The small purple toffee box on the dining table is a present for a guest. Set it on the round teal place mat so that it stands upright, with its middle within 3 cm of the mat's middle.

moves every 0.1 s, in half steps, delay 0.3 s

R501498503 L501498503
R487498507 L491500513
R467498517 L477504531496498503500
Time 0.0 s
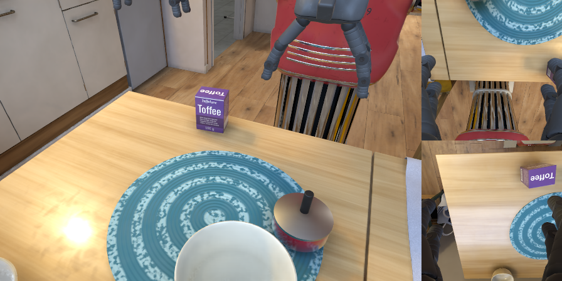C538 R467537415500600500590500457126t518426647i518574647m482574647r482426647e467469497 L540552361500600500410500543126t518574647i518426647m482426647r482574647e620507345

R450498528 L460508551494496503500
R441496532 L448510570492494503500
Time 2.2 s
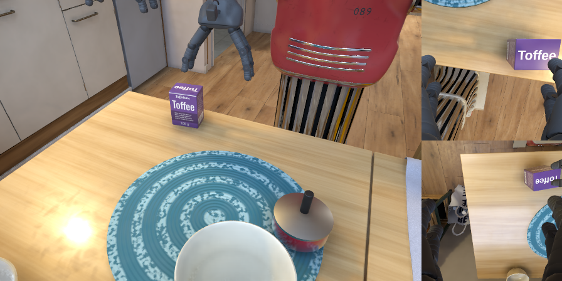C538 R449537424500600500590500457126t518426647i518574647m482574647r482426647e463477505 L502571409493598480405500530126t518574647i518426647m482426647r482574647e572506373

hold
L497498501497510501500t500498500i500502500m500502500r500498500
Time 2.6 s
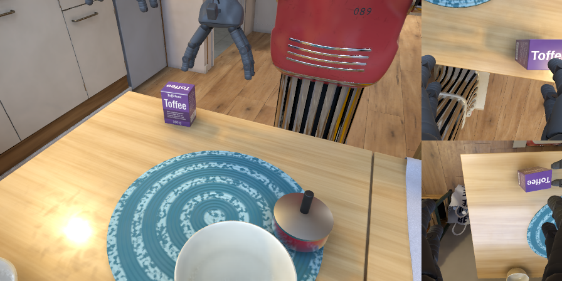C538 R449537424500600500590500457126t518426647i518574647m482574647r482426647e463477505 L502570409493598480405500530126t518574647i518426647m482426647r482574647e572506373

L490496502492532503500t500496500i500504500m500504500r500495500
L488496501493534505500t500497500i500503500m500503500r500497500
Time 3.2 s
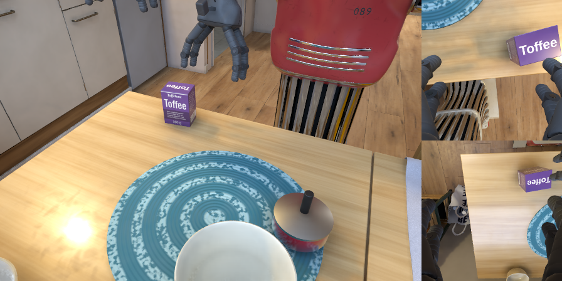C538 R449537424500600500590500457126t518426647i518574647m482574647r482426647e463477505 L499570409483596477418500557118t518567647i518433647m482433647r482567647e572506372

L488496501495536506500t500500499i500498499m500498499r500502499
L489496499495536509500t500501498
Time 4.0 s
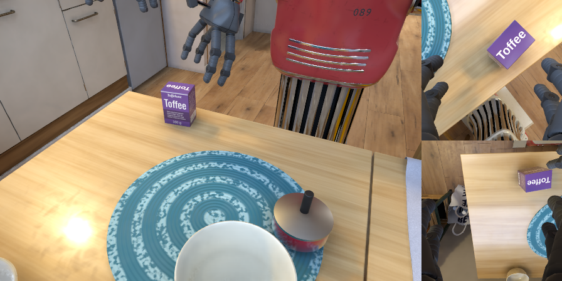C538 R449537424500600500590500457126t518426647i518574647m482574647r482426647e463477505 L493569409461591483461500592115t518566647i518435647m482435647r482565647e578506367

L488496498499536511500
L489496499499534511500
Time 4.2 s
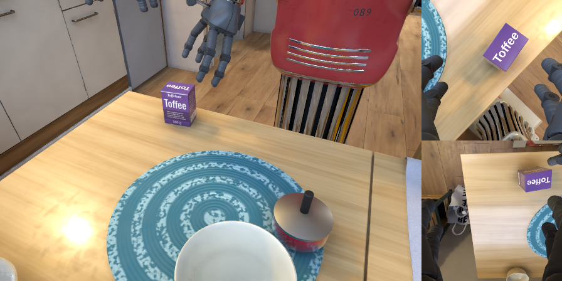C538 R449537424500600500590500457126t518426647i518574647m482574647r482426647e463477505 L491568409455589489477500597116t518566647i518435647m482435647r482565647e581508363

L489496499499536511500
L488496498500536509500
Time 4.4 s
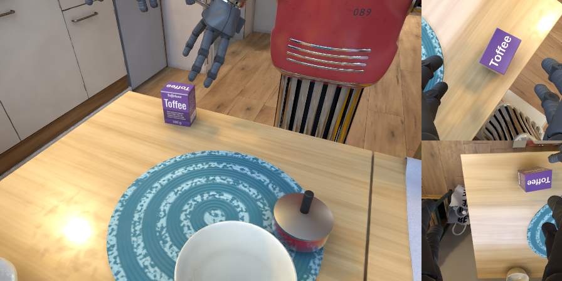C538 R449537424500600500590500457126t518426647i518574647m482574647r482426647e463477505 L489568409450587495491500600116t518566647i518434647m482434647r482565647e583510361

L488496496502534510500
L489496499502530510500
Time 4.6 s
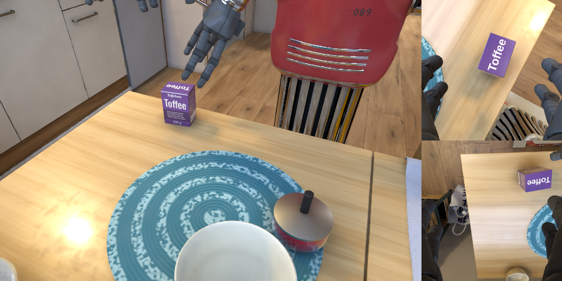C538 R449537424500600500590500457126t518426647i518574647m482574647r482426647e463477505 L488568409447585500501500600116t518566647i518434647m482434647r482565647e584512359

L492496498502522505500
L496496500501512503500
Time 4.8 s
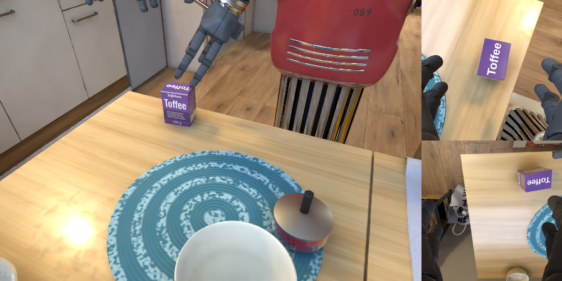C538 R449537424500600500590500457126t518426647i518574647m482574647r482426647e463477505 L487568409445583510518500598116t518566647i518434647m482434647r482565647e587516356

L499496502
hold
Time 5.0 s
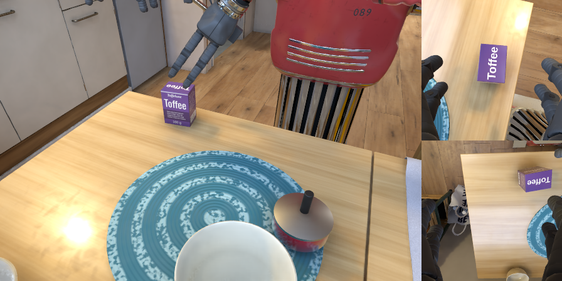C538 R449537424500600500590500457126t518426647i518574647m482574647r482426647e463477505 L486568408444581515526500596116t518566647i518434647m482434647r482565647e588519355

L502496501500500500500
hold
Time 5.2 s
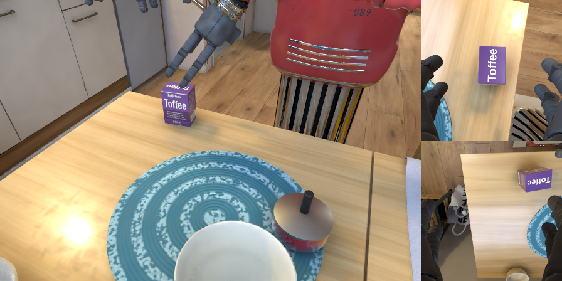C538 R449537424500600500590500457126t518426647i518574647m482574647r482426647e463477505 L485567408444581516528500596116t518566647i518434647m482434647r482565647e588519355

hold
L493524505t500497500i500501500m500501500r500499500
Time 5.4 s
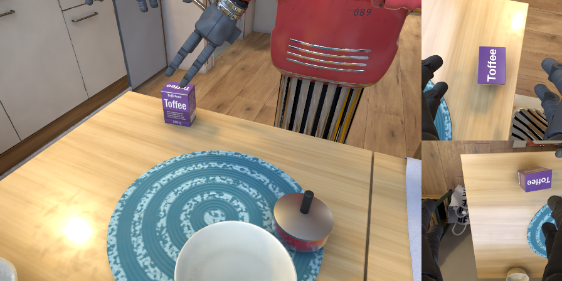C538 R449537424500600500590500457126t518426647i518574647m482574647r482426647e463477505 L485567408444581516528500596116t518566647i518434647m482434647r482565647e588519355

L485552508t500494500i500505500m500505500r500495500
L478570509t500491500i500508500m500508500r500492500
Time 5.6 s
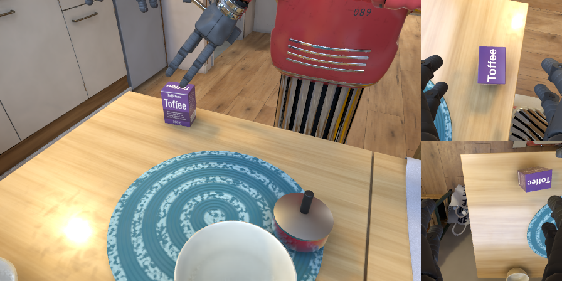C538 R449537424500600500590500457126t518426647i518574647m482574647r482426647e463477505 L485567408444581516528500596116t518566647i518434647m482434647r482565647e588519355

L476576508t500490500i500510500m500510500r500490500
L480566508t500492500i500511500m500511500r500489500
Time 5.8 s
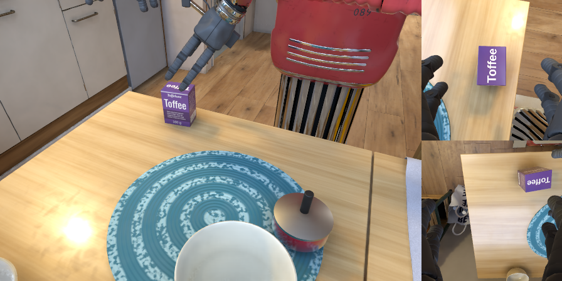C538 R449537424500600500590500457126t518426647i518574647m482574647r482426647e463477505 L484573409444581516528500596111t518563647i518436647m482436647r482564647e586522355

L486552506t500494500i500511500m500511500r500489500
L491532504t500496500i500511500m500511500r500489500
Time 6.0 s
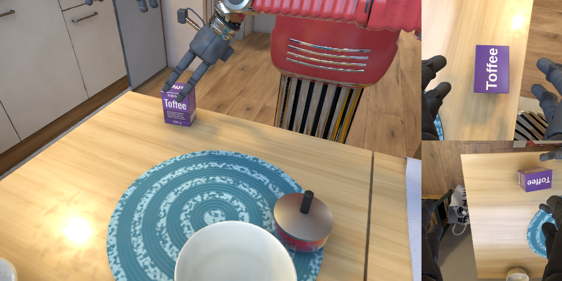C538 R449537424500600500590500457126t518426647i518574647m482574647r482426647e463477505 L481582410444581516528500596100t518557647i518442647m482442647r482558647e583527357

L494520503t500495500i500511500m500511500r500489500
Lt500494500i500512500m500512500r500488500
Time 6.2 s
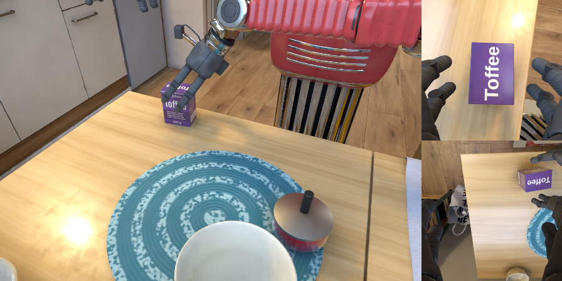C538 R449537424500600500590500457126t518426647i518574647m482574647r482426647e463477505 L479587410444581517528500596091t518554647i518447647m482447647r482553647e582530357

L500500500t500492500i500512500m500512500r500488500
L502498501t500491500i500512500m500512500r500488500
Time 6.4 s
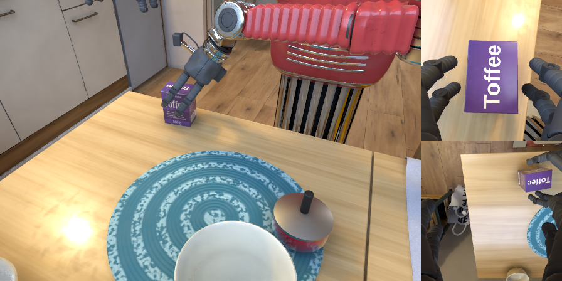C538 R449537424500600500590500457126t518426647i518574647m482574647r482426647e463477505 L478591411444581516528500596080t518550647i518455647m482455647r482545647e581533358

Lt500491500i500510500m500510500r500494500
Lt500491500i500505500m500505500r500495500
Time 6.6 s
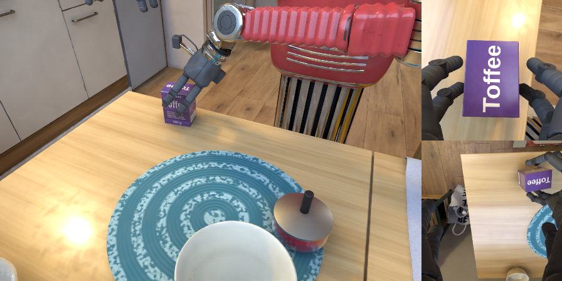C538 R449537424500600500590500457126t518426647i518574647m482574647r482426647e463477505 L478591411444581516528500596068t518546647i518462647m482462647r482538647e581533358

Lt500491500i500504500m500501500r500499500
Lt500495500i500500499
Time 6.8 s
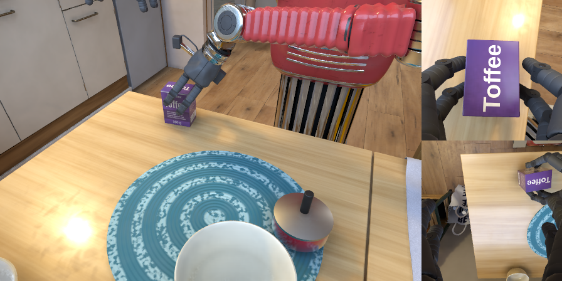C538 R449537424500600500590500457126t518426647i518574647m482574647r482426647e463477505 L478591411444581516528500596059t518542647i518467647m482467647r482533647e581533358

Lt500495500
Lt500497499i500505499m500505499r500495499
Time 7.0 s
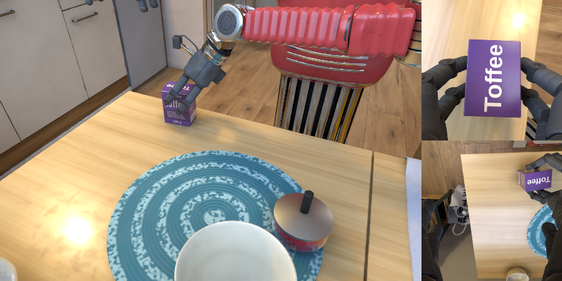C538 R449537424500600500590500457126t518426647i518574647m482574647r482426647e463477505 L478591411444581516528500596051t518536647i518469647m482469647r482533647e581533358

Lt500492498i500514497m500513497r500487497
L500494500t500487496i500522494m500521494r500480494
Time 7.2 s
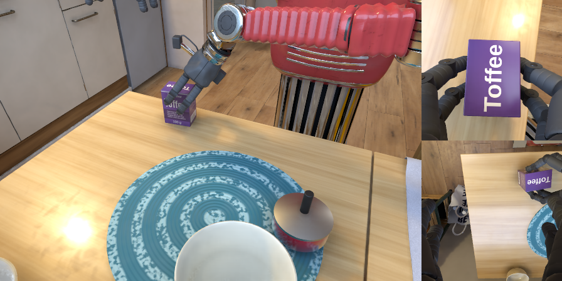C538 R449537424500600500590500457126t518426647i518574647m482574647r482426647e463477505 L478591411444581516528500596048t518533647i518469647m482468647r482533647e581533358

L500474500t500486496i500523493m500522493r500478494
L503450495i500521494m500521494e509468496
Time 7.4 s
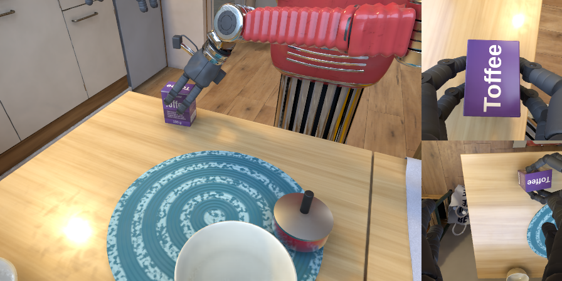C538 R449537424500600500590500457126t518426647i518574647m482574647r482426647e463477505 L478591411444581516528500596047t518532647i518469646m482469647r482532647e581533358

L509440473500490500500
L515438449500480500500
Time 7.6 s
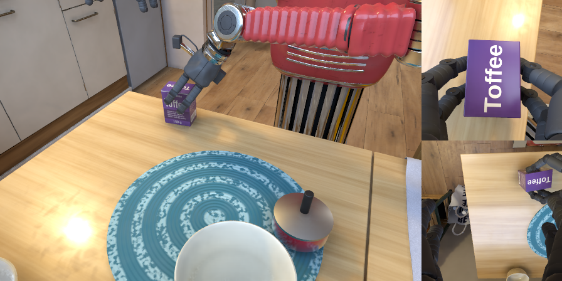C538 R449537424500600500590500457126t518426647i518574647m482574647r482426647e463477505 L478591411444581516528500596044t518531646i518471646m482471646r482531646e581533358

L521454432500472500500
L522470422500468500500
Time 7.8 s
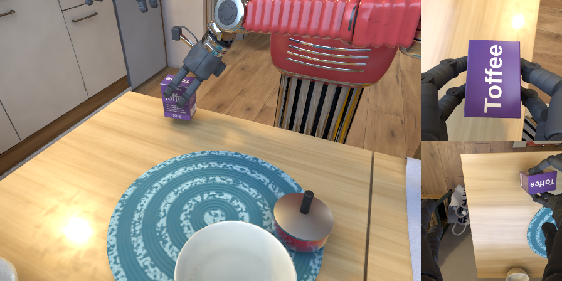C538 R449537424500600500590500457126t518426647i518574647m482574647r482426647e463477505 L478584409443581516527500596044t518531646i518471646m482471646r482531646e581530358

R502496501 L524484418500466500500
L524494418500466500500
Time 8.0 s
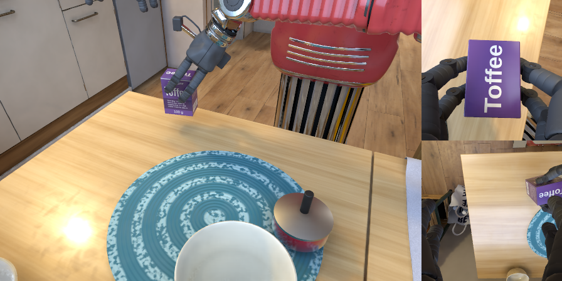C538 R449537424500600500590500457126t518426647i518574647m482574647r482426647e463477505 L480578402442581511518500598044t518531646i518471646m482471646r482531646e584525356

L525498416500464500500
L526496414500464500500
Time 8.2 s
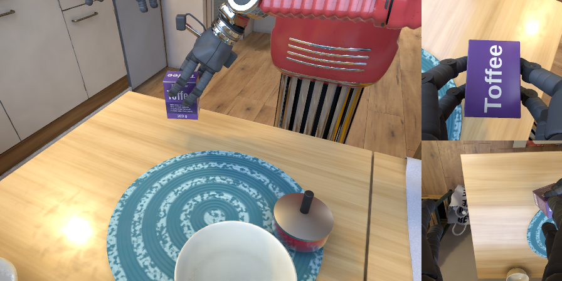C538 R449537424500600500590500457126t518426647i518574647m482574647r482426647e463477505 L483576393441581503505500600044t518531646i518471646m482471646r482531646e589523354

L525496416498466499500
L524496414498464499500
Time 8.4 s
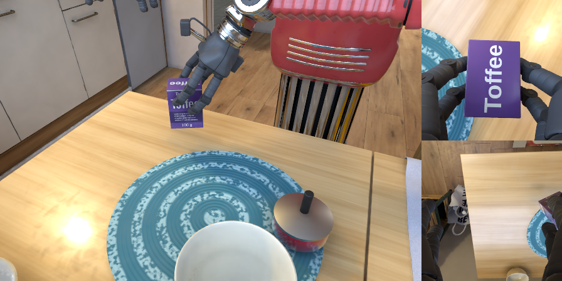C538 R449537424500600500590500457126t518426647i518574647m482574647r482426647e463477505 L485576383441581495492500600044t518531646i518471646m482471646r482531646e593522351

L523496415500464500500
L523496415500466500500
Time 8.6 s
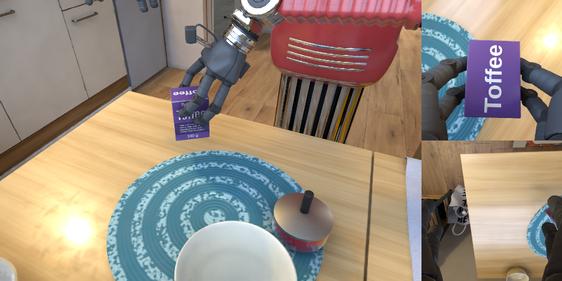C538 R449537424500600500590500457126t518426647i518574647m482574647r482426647e463477505 L489576371443581486475500597044t518531646i518471646m482471646r482531646e598521349

L524498414498464499500e519490494
L523500417498466499500
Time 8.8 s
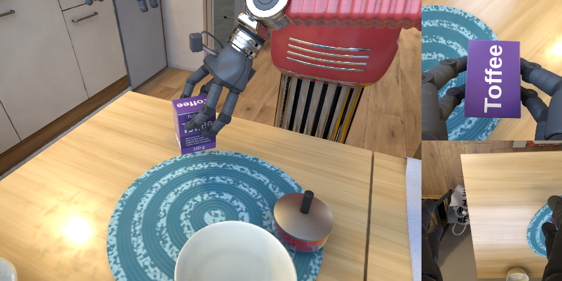C538 R449537424500600500590500457126t518426647i518574647m482574647r482426647e463477505 L491576364445581480465500594044t518531646i518471646m482471646r482531646e599521348

L522502419500466500500
L522510422500468500500
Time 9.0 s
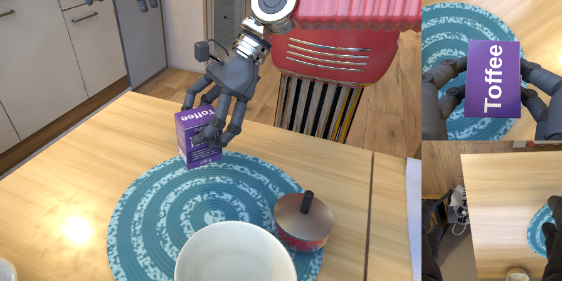C538 R449537424500600500590500457126t518426647i518574647m482574647r482426647e463477505 L494576351449581471450500587044t518531646i518471646m482471646r482531646e603520347

L518520444498478499500
L511524465
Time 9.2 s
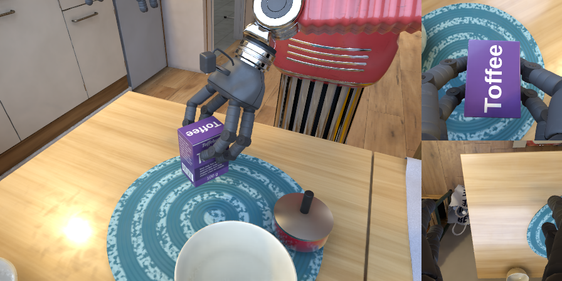C538 R449537424500600500590500457126t518426647i518574647m482574647r482426647e463477505 L496577344452581466442500581044t518531646i518471646m482471646r482531646e603520346

L506514485499498502500
hold
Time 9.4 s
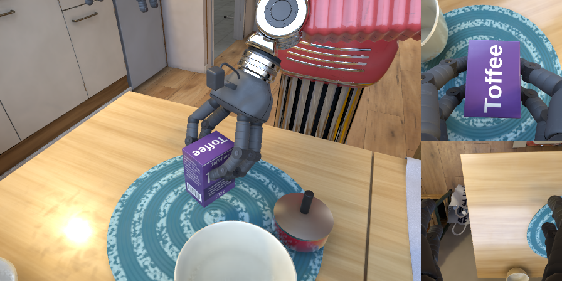C538 R449537424500600500590500457126t518426647i518574647m482574647r482426647e463477505 L499579335457581460432500573044t518531646i518471646m482471646r482531646e604522346

hold
L501496503
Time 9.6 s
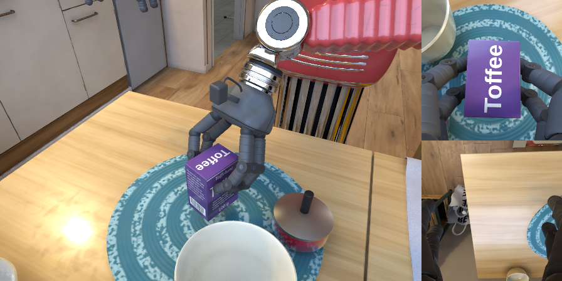C538 R449537424500600500590500457126t518426647i518574647m482574647r482426647e463477505 L499582332457581460431500573044t518531646i518471646m482471646r482531646e605523345

L502500501
L502514501
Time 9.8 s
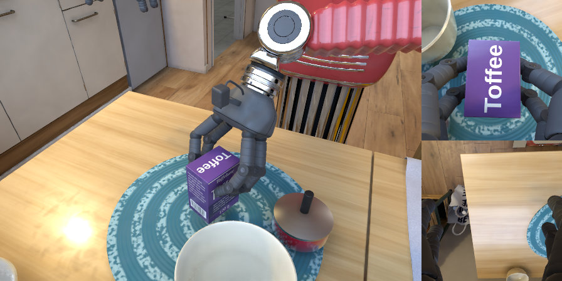C538 R449537424500600500590500457126t518426647i518574647m482574647r482426647e463477505 L499582332457581460431500573044t518531646i518471646m482471646r482531646e605523345

L500526500
L500528500
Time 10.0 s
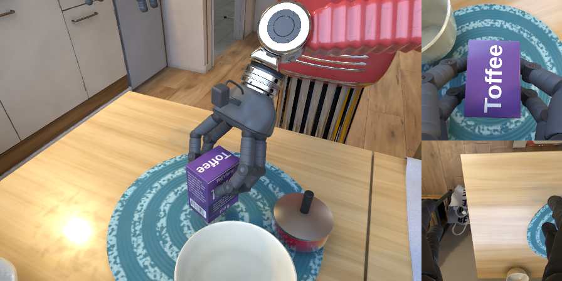C538 R449537424500600500590500457126t518426647i518574647m482574647r482426647e463477505 L499582332457581460431500573044t518531646i518471646m482471646r482531646e605523345

L501522503
L501516503
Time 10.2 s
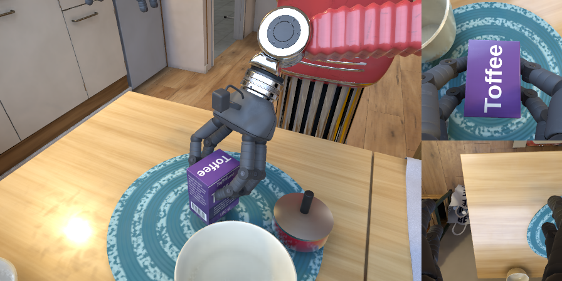C538 R449537424500600500590500457126t518426647i518574647m482574647r482426647e463477505 L499585332457581460431500573044t518531646i518471646m482471646r482531646e605525345

L501512503
L502508501
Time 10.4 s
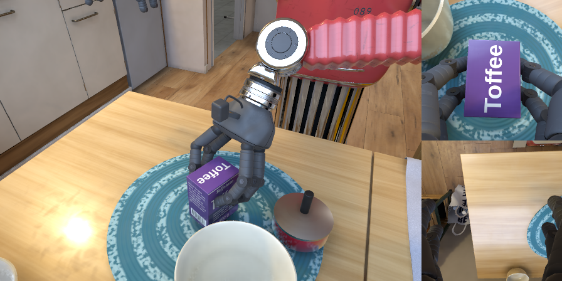C538 R449537424500600500590500457126t518426647i518574647m482574647r482426647e463477505 L499588332457581460431500573044t518531646i518471646m482471646r482531646e605527345

L502504501
hold
